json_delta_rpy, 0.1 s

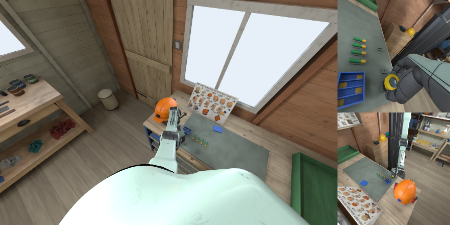R 396 -383 61, 0 0 -100, -94 34 0, 48, tips 20 23 148, 31 89 150, 8 89 150, -13 51 67. Base. Head -36 52. Camera 91 -45 980, 50 -36 -78, -59 -81 0

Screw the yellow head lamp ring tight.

{"arm": {"position": {"x": 0.0, "y": 0.2, "z": -0.4}, "rotation": {"roll": 0.0, "pitch": 0.0, "yaw": -0.2}, "thumb": {"thumb_x": -0.5, "thumb_y": -3.5, "thumb_z": 0.5}, "index": {"index_x": 0.0, "index_y": 2.0, "index_z": 0.5}, "middle": {"middle_x": 0.0, "middle_y": 2.0, "middle_z": 0.5}}}
